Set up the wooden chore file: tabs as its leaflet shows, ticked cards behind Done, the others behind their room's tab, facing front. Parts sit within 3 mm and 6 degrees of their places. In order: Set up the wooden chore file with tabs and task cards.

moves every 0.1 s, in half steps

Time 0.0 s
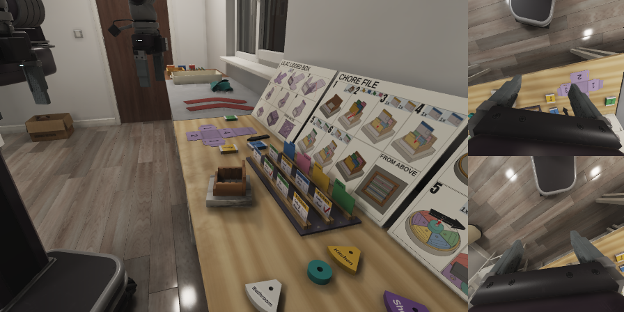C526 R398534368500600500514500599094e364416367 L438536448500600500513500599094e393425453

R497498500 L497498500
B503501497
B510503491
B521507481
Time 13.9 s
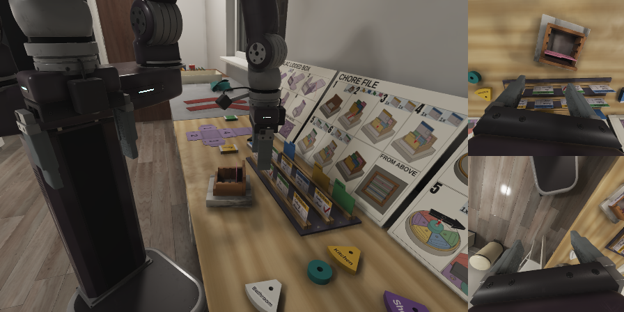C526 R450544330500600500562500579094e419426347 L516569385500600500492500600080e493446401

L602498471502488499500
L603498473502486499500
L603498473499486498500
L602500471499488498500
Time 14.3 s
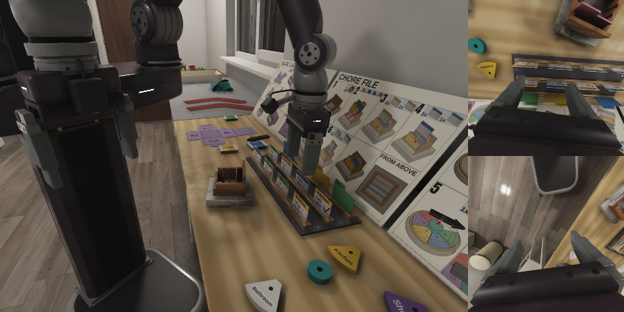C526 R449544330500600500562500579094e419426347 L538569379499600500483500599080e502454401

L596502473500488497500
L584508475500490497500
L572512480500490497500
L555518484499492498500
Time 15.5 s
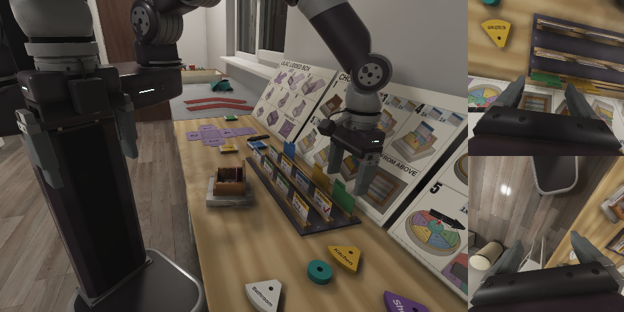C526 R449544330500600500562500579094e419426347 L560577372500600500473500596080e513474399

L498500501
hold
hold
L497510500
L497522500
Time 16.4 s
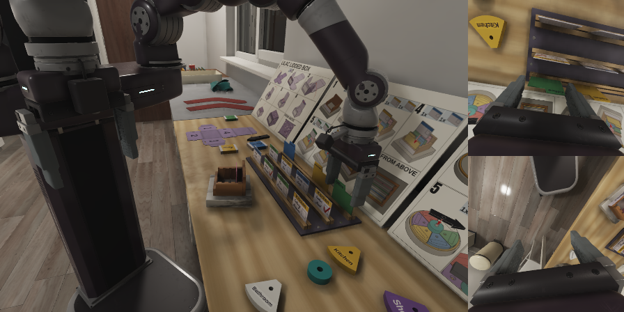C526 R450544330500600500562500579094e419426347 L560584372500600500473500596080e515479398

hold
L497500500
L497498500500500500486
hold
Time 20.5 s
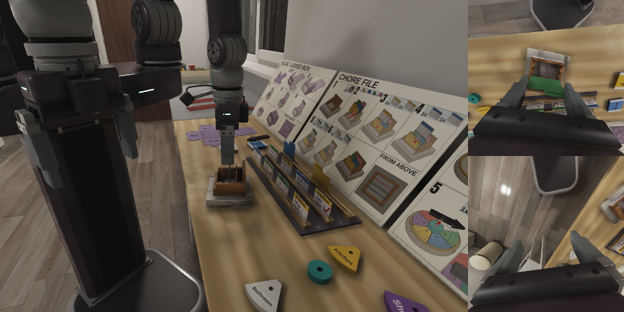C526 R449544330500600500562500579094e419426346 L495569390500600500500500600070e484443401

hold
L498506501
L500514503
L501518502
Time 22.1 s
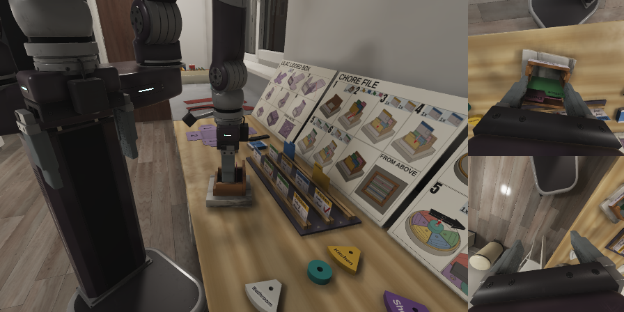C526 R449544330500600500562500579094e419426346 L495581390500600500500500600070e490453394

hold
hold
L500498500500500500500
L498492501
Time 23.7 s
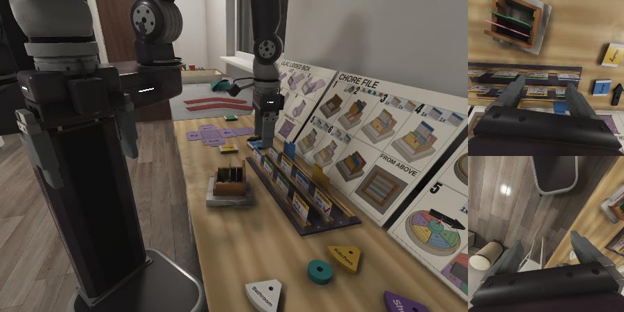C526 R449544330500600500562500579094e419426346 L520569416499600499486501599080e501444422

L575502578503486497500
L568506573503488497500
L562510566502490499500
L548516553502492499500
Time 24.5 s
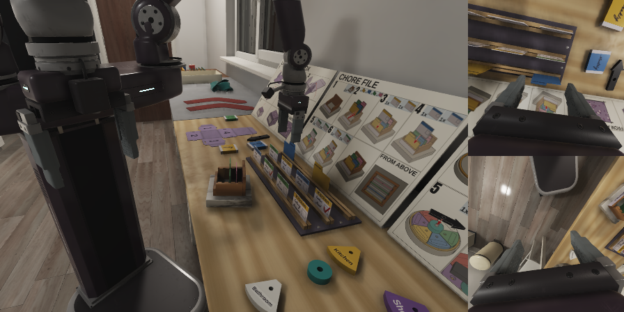C526 R450544330500600500562500579094e419426346 L541575437500600499473501596080e512454437

L500512503502498499500
L498506501
hold
L497500500
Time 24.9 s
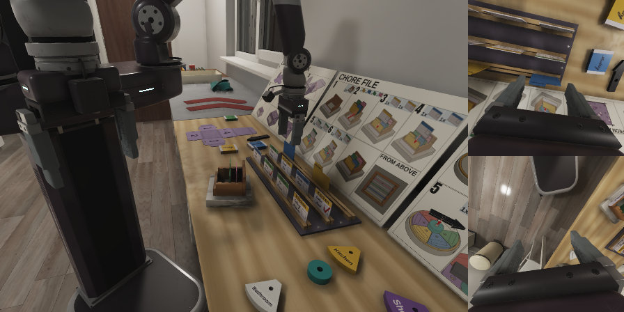C526 R450544330500600500562500579094e419426346 L541577437500600500472500596080e513455437

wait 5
L499498498
hold
hold
hold
L497508500
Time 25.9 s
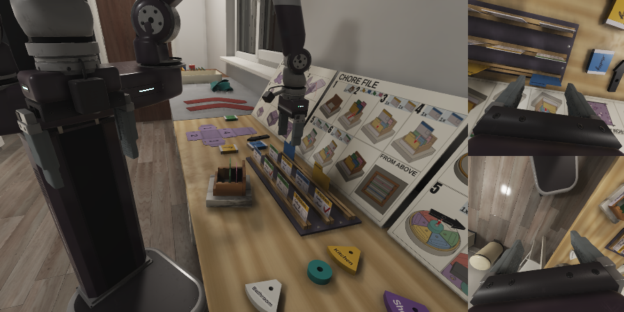C526 R450544330500600500562500579094e419426346 L541578437500600500472500596080e513456437

L500518500
L500528500
L498530501
L497522500
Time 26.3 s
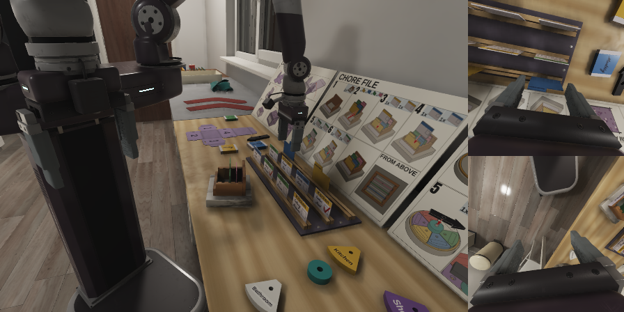C526 R450544330500600500562500579094e419426346 L541583437500600500472500596080e515460437

L497512500
L497504500
hold
hold
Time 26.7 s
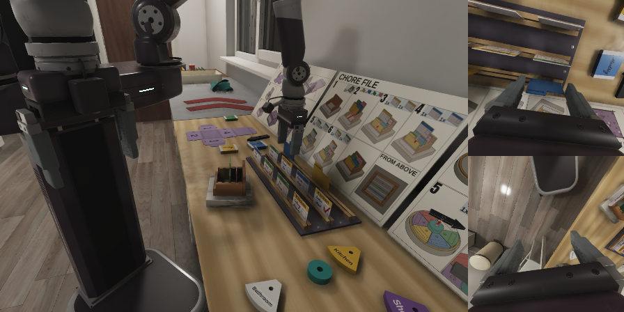C526 R450544330500600500562500579094e419426346 L541585437500600500472500596080e516462437

L499498498500500500486
hold
hold
hold
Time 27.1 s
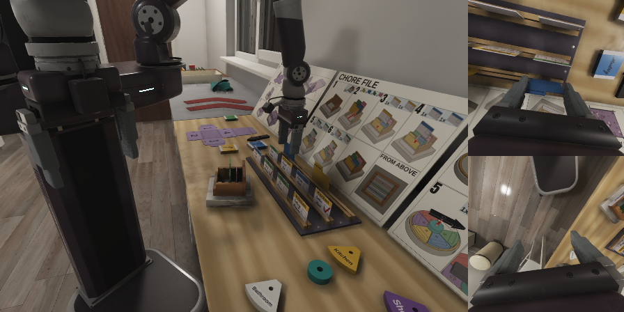C526 R450544330500600500562500579094e419426346 L541585437500600500472500596070e516462437

L497492500500500500494
L497484500
L498472501
L497456500
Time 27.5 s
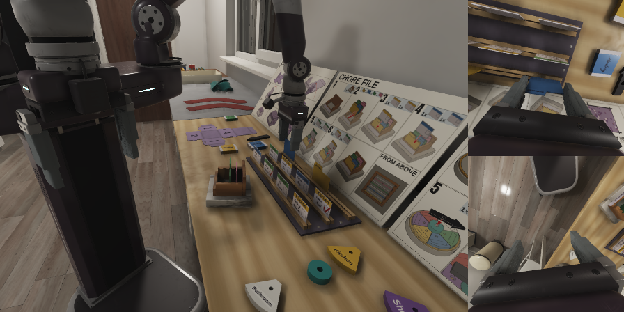C526 R450544330500600500562500579094e419426346 L541581437500600500472500596070e515460437

L496440498500502500500
L489424493500506500500
L476416481500508500500
L458418463500508500500
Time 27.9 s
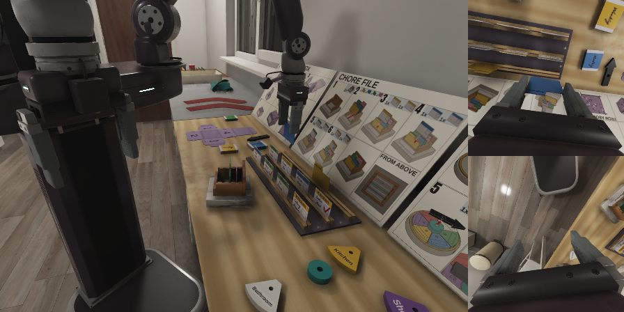C526 R450544330500600500562500579094e419426346 L539566435501600500476500597070e507448436

L439434444500510500500
L423460432500512503500
L415482425500512503500
L411494421498510501500
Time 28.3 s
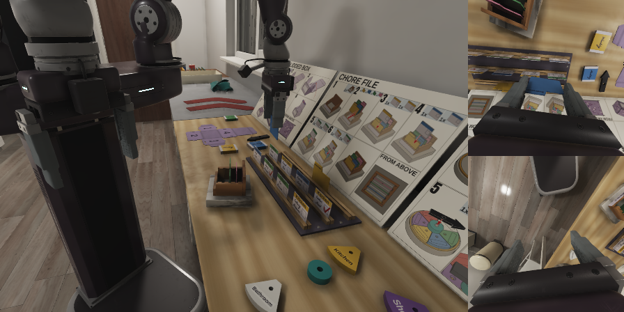C526 R450544330500600500562500579094e419426346 L523558420501600501484499599070e496437427

L411498421498510501500
L410500419497510503500
L411500421497512503500
L411500421498512501500
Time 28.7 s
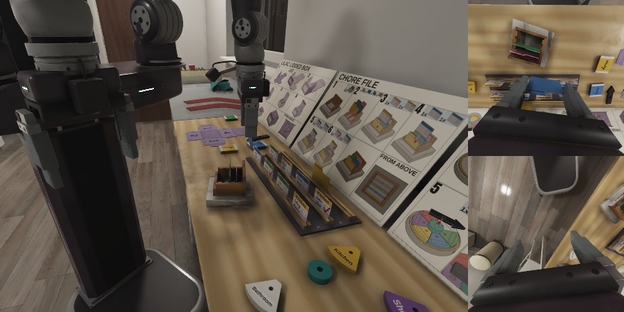C526 R449544330500600500562500579094e419426346 L506558404501600501492499600070e487434416

L419502427498510501500
L426508435497508503500
L441520450497508503500
L463534469498506501500
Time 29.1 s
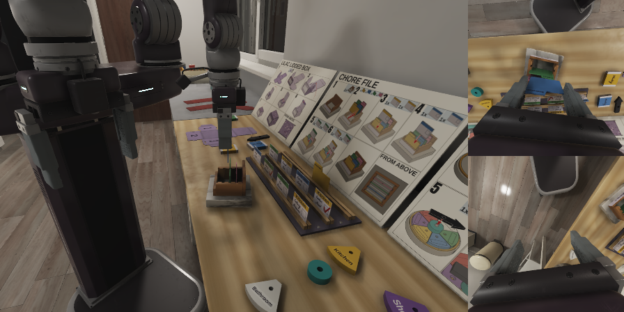C526 R449544330500600500562500579094e419426346 L492561392501600501498499600070e479435405

L480538483498504501500
L491534492498504501500
L493524498
Re502500499 L497516500e502516496
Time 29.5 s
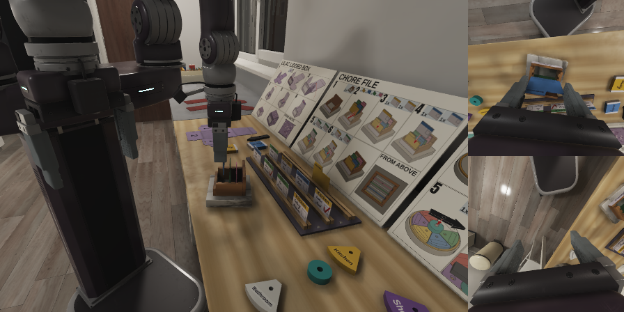C526 R450544330500600500562500579094e419426346 L490568390500600500500500600070e481441400

L498508501
hold
L498500501
hold
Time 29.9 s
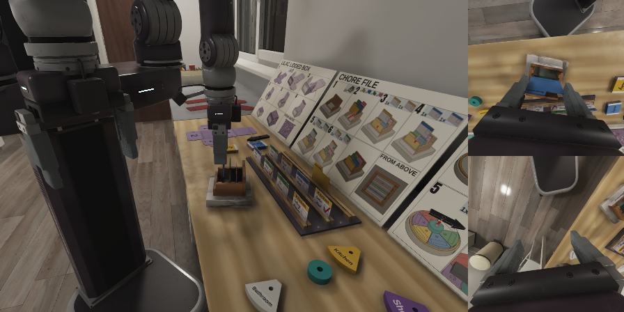C526 R449544330500600500562500579094e420426346 L490569390500600500500500600070e481442400

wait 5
L500500503
hold
hold
hold
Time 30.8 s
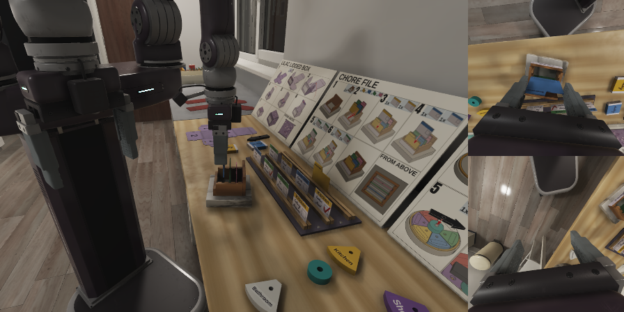C526 R449544330500600500562500579094e420426346 L491569390500600500500500600070e482443400

L498506501500502500500
L497514503
Re502500499 L497518503e500518497
Re503500497 L497520500e499520498
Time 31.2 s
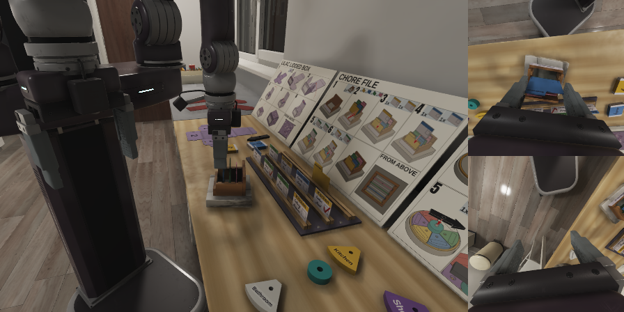C526 R449544330500600500562500579094e420426346 L490572390500600500500500600070e482445399

Re503500497 L498526501e503526495
Re503500497 L498534501e508532491
Re503500497 L500534500e505534493
Re503500497 L498526501e502528499
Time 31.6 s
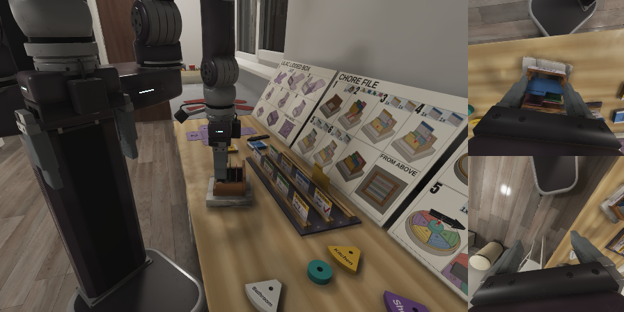C526 R450544330500600500562500579094e420426346 L490579390500600500500500600070e484451397

Re503500497 L498516501e498518501
L498508501
hold
hold
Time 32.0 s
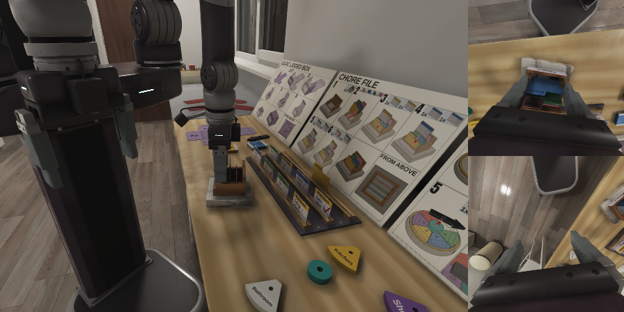C526 R449544330500600500562500579094e421425346 L490581390500600500500500600070e483454398

L498502501500500500510
hold
hold
hold
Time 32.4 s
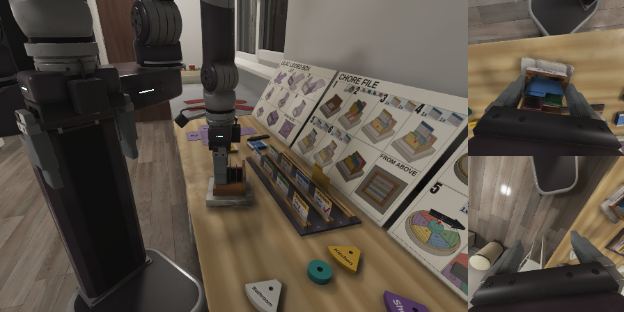C526 R449544330500600500562500579094e420426346 L490581390500600500501500600080e484454398

L498496501
L498484501e488490513
Re496504501 L498472501e477480522
L498460501
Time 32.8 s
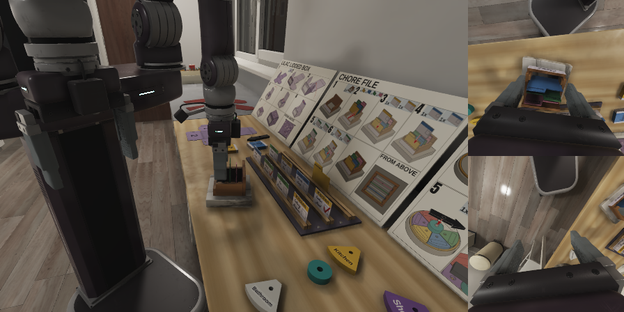C526 R449544330500600500562500579094e420426346 L490577390500600500500500600080e481452400

L503452500
L525458502500496500500
L554470504500492500500
L582482506500490500500
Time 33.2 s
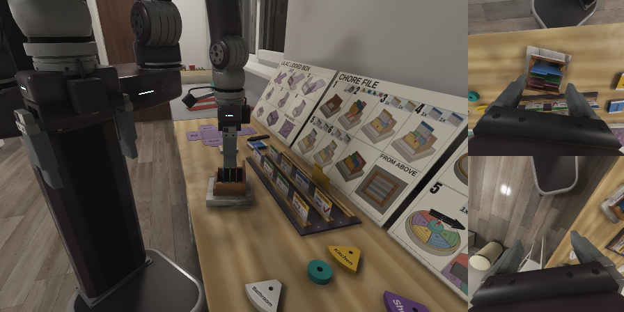C526 R449544330500600500562500579094e420426346 L498569391500600499497501600080e480446405

L599492508503488500500
L607498508502486499500
L607500508502486499500
L609500507502486499500
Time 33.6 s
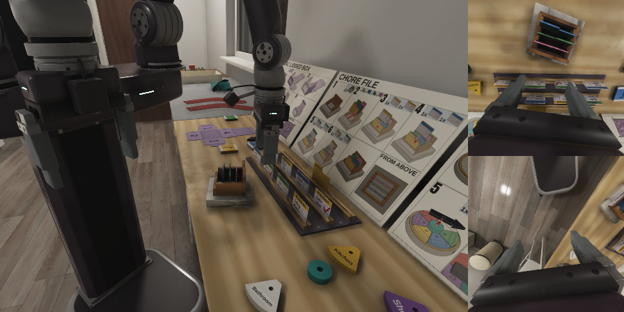C526 R450544330500600500562500579094e420426346 L520569392499600500488500599080e491449409

L609498507500488497500
L604500508500488497500
L602504508500488497500
L589508505500488497500
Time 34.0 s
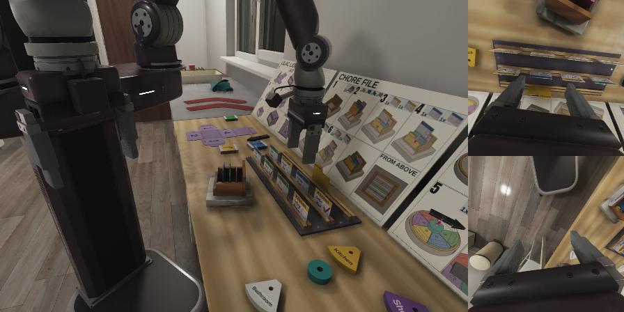C526 R449544330500600500562500579094e420426346 L541570393499600500479500598080e502455411

L575514504500490497500
L556518504500492497500
L541522502500494497500
L525522502
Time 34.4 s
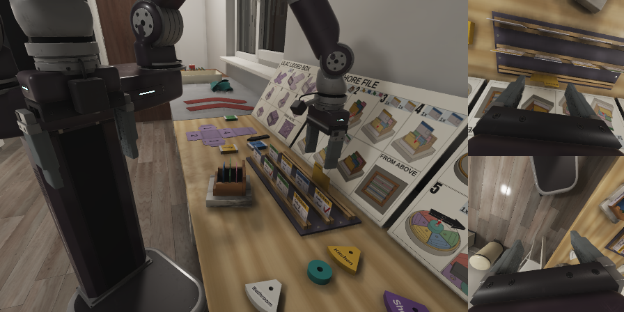C526 R450544330500600500562500579094e420426346 L552574394500600500474500597080e509463411

L514520501499498498500
L506514500499498498500
L500510500
hold
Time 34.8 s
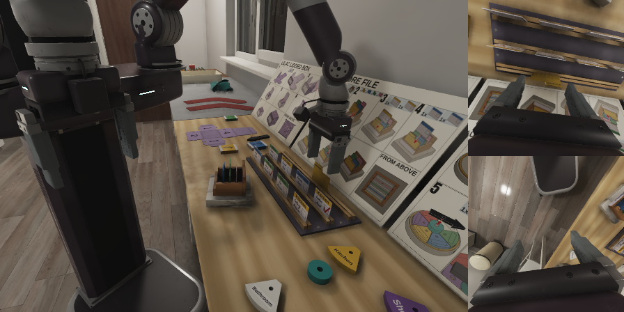C526 R450544330500600500562500579094e420426346 L554577394500600500473500596080e511466411

L497502500
hold
hold
hold
L497508500
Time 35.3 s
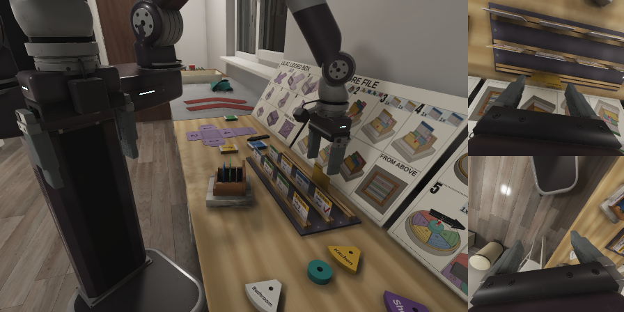C526 R450544330500600500562500579094e420426346 L554578394500600500473500596080e511467411

L497520500
L497530500
L499530498
L497524500
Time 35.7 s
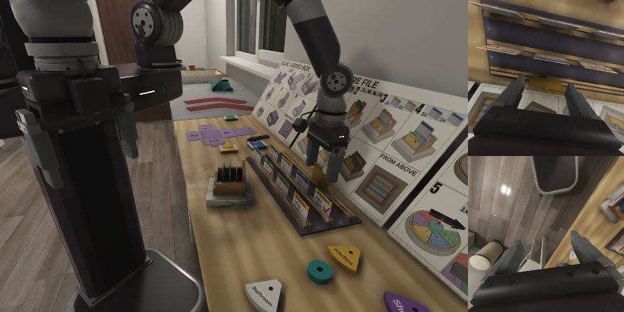C526 R450544330500600500562500579094e420426346 L554584394500600500473500596080e512471410

L498514501
hold
hold
L497498500500498500486
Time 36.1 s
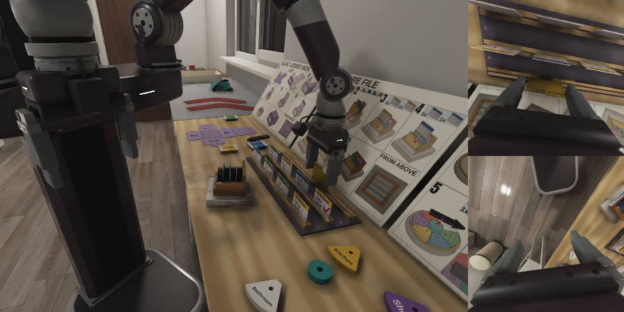C526 R449544330500600500562500579094e420426346 L554585394500600500473500596080e513473410

hold
hold
hold
L498496501
L498488501500500500494
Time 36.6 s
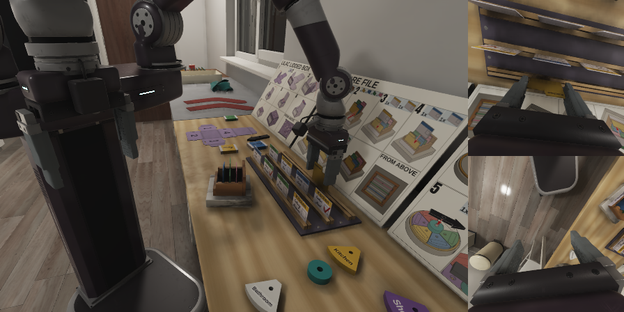C526 R450544330500600500562500579094e420426346 L554585394500600500472500596070e513473410

L498478501
L497464500
L497448500
L492432499500504500500
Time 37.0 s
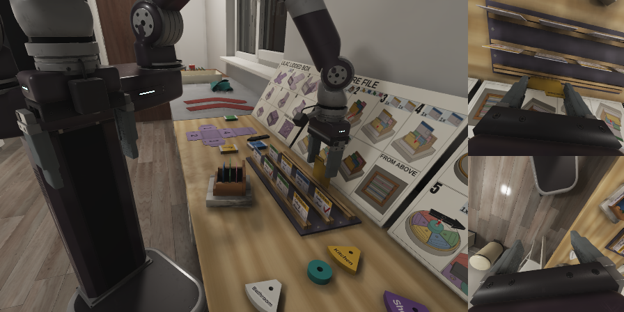C526 R450544330500600500562500579094e420426346 L553579394500600500472500596070e511467411

L483420499500508500500
L459416498501510502500
L432422498501510502500
L407446496501510502500
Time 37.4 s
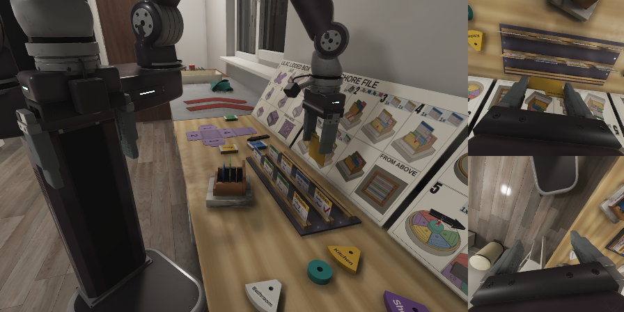C526 R450544330500600500562500579094e420426346 L546562393501600500478501598070e502453412

L393470495501510502500
L385488495501512502500
L384496494500512503500
L384500494500510503500
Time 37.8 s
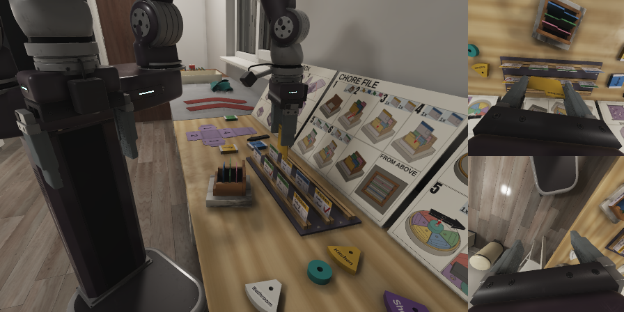C526 R449544330500600500562500579094e420426346 L523558392501600500486500599070e488443412

L384500494500510503500
L383500495500512503500
L385502495500510503500
L398508495500510503500
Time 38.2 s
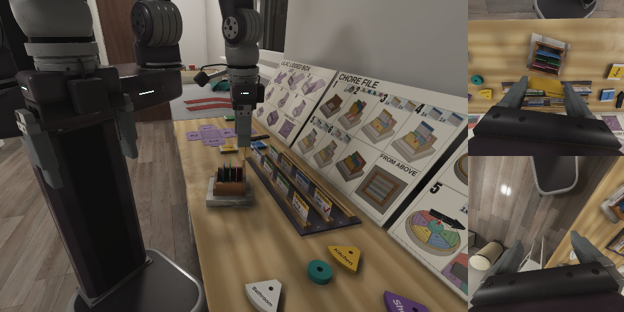C526 R449544330500600500562500579094e420426346 L500558391501600500493500600070e476438411

L415516496500508503500
L442528500500506503500
L466538500498506501500
L483536499
